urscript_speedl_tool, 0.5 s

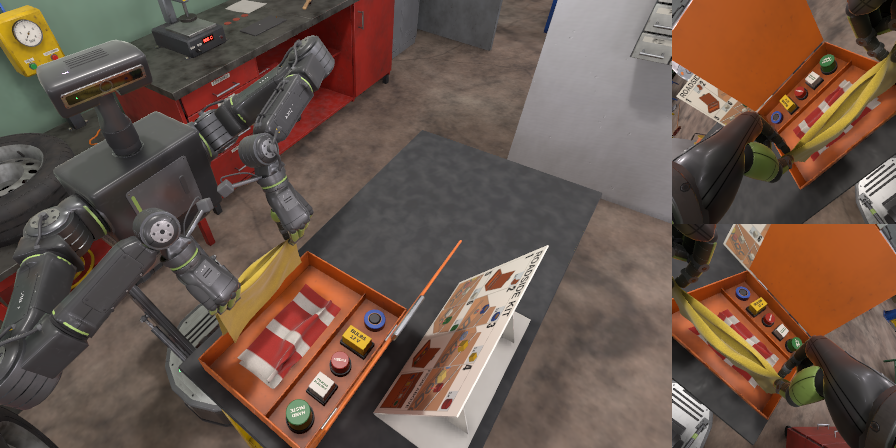R -269 706 452, -16 98 8, 88 18 -44, 0, tips 16 38 123, 17 54 124, 6 45 62, -10 43 56, -22 42 51. L -148 706 620, -12 98 14, -68 -18 71, 0, tips 16 -39 123, 16 -55 124, 6 -45 63, -10 -43 56, -22 -42 51. Base. Camera 932, -4 73 68, 100 5 0

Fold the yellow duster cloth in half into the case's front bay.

speedl(in_tool([0.003, 0.001, 0.000, 0.00, 0.00, 0.00]), a=5) # right
rq_move(254) # right
set_thumb([0.000, 0.000, 0.000]) # right
set_index([0.000, 0.000, 0.000]) # right
set_middle([0.000, 0.000, 0.000]) # right
set_ring([0.000, 0.000, 0.000]) # right
set_little([0.000, 0.000, 0.000]) # right
speedl(in_tool([-0.003, 0.000, 0.000, 0.00, 0.00, 0.00]), a=5) # left
rq_move(255) # left
set_thumb([0.000, 0.000, 0.000]) # left
set_index([0.000, 0.000, 0.000]) # left
set_middle([0.000, 0.000, 0.000]) # left
set_ring([0.000, 0.000, 0.000]) # left
set_little([0.000, 0.000, 0.000]) # left
set_base([0.000, 0.001, 0.000])
